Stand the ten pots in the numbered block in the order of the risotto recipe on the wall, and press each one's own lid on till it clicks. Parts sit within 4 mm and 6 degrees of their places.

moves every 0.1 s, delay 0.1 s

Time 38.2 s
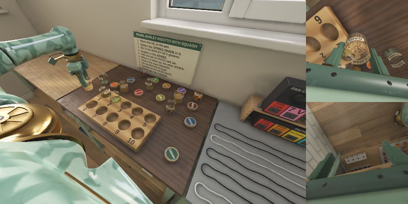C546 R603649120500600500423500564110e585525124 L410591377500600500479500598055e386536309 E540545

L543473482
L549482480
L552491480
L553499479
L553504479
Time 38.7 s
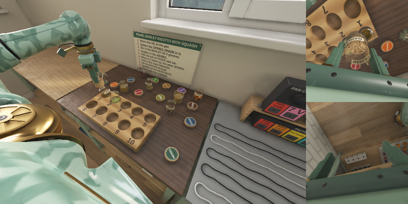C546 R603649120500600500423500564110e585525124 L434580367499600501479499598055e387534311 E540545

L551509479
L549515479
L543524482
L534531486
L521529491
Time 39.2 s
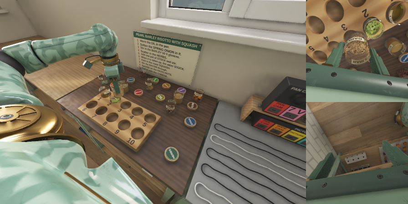C546 R603649120500600500423500564110e584525124 L458589357499600501479499598055e395539321 E540545

L509523496
L502513499
hold
hold
hold
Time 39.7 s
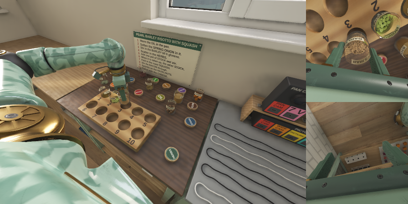C546 R603649120500600500423500564110e584525123 L462598355500600500479500598055e397541323 E540545

hold
hold
L499504499
L499509499
L499513499
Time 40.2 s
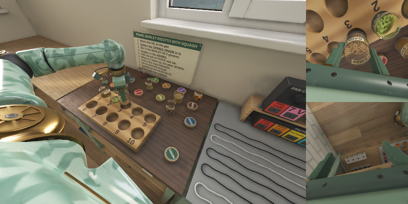C546 R603649120500600500423500564110e584525124 L462599355500600500479500598055e397541323 E540545

L499514500
L499515499
L500515499
L500513500
L499510500
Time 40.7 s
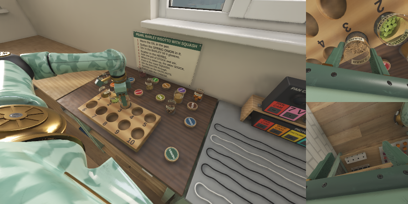C546 R603649120500600500423500564110e584525124 L462607355500600500479500598055e397542323 E540545

L499504500
hold
hold
hold
hold
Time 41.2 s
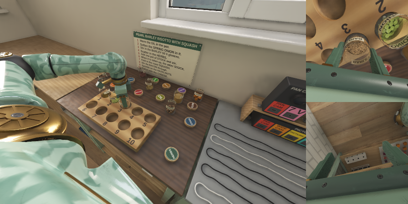C546 R603649120500600500423500564110e584525123 L462609355500600500479500598055e397543323 E540545

hold
L499500500500500501513
hold
hold
hold
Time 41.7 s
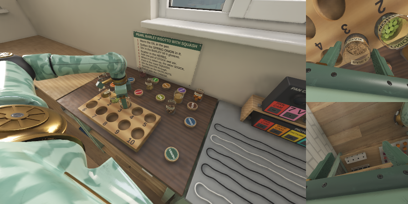C546 R603649120500600500423500564110e584525124 L462609355500600500479500598068e398543324 E540545

L501494499500499499500
L501484499500497499500
L500473500500493498500
L500465502501487497500
L496464506501483497500
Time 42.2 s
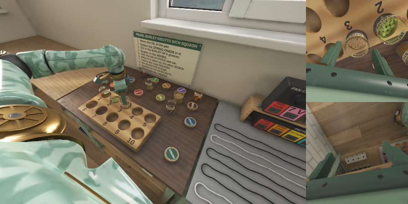C546 R603649120500600500423500564110e584525124 L462601355502600501472500596068e397541323 E540545

L491467512501482496500
L485475520502482496504
L480485527502482497500
L477493530502482497500
L476497531503482497500
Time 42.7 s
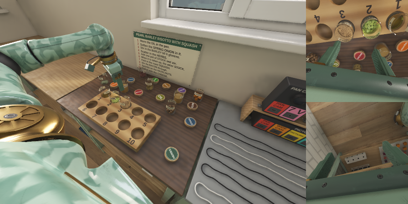C546 R603649120500600500423500564110e585525124 L456588364507600505444500583072e394538319 E540545

L476498531503482497500
L476499532503481497500
L475499532504481498500
L475499531504482498500
L475498532504482498500
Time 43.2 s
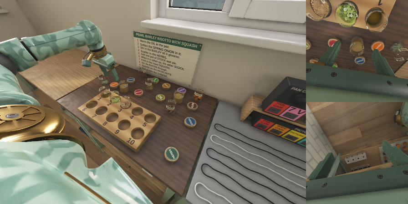C546 R603649120500600500423500564110e584525123 L442587382509599514417500556072e392537318 E540545

L476498532504482498500
L476499532505482499500
L476499531505482499500
L475498531505482499500
L475498532504482500500
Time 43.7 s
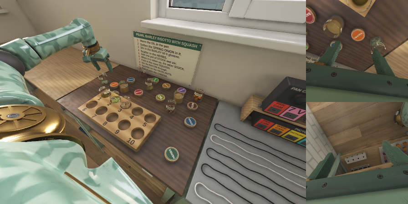C546 R603649120500600500423500564110e584525124 L429586399506597523403500526072e395539321 E540545

L475499532504482500500
L476499531505482500500e514505513
L476502531505481501500e516501513
L476507530505481501500e520504515
L480516525505482501500
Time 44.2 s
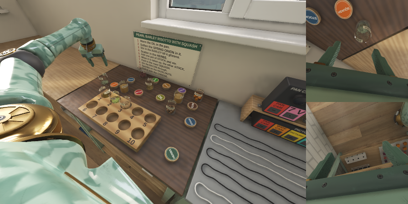C546 R603650120500600500423500564110e585525124 L417587415498595530400500495072e403542328 E540545

L487529515505482502500
L493531508504485502500
L497527503503491501500
L499518501
L500508500
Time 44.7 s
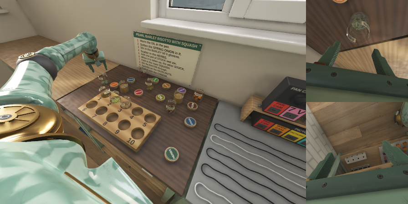C546 R603649120500600500423500564110e584525123 L410600422488593535406500467072e408546331 E540545

hold
hold
L502505499500500501500
L503512498
L502518498
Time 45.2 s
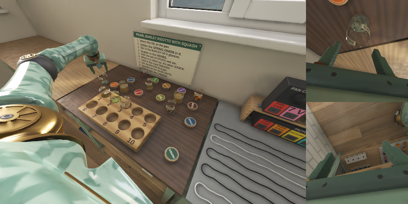C546 R603649120500600500423500564110e585525124 L411603422487593535406499467072e408547331 E540545

L501520499
L501519500
L500515500
L500509500
hold
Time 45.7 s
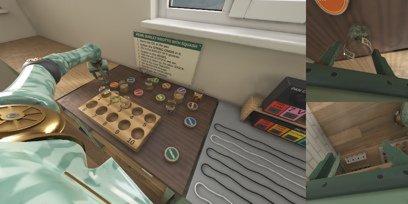C546 R603649120500600500423500564110e585525123 L411613422487593535406499467072e409550332 E540545

L500501500
L500500500500500500468
hold
hold
hold
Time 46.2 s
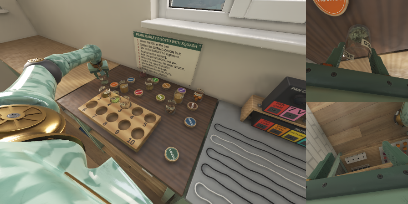C546 R603649120500600500423500564110e585525124 L412613422487593535406499467055e409550332 E540545

hold
hold
hold
L501489498
L504478495501500499500
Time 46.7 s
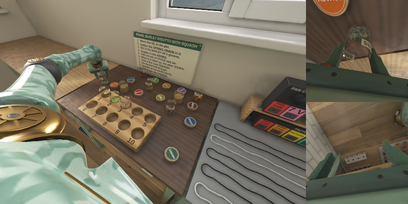C546 R603649120500600500423500564110e585525123 L412613422487593535406499467055e409550332 E540545

L510469487
L518464479500500499500
L525466472
L529472467
L531478464
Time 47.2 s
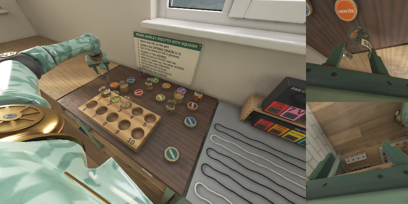C546 R603649120500600500423500564110e585525124 L420596412487592536406500467055e400543326 E540545

L533481462
L534485462
L535487461
L535489461
L535489461
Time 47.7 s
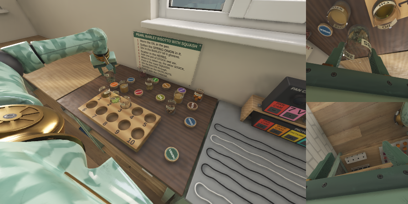C546 R603649120500600500423500564110e585525124 L438588391487592537406500467055e394539320 E540545

L535490461
L535490461
L535491461
L536492461
L536495461499500500500
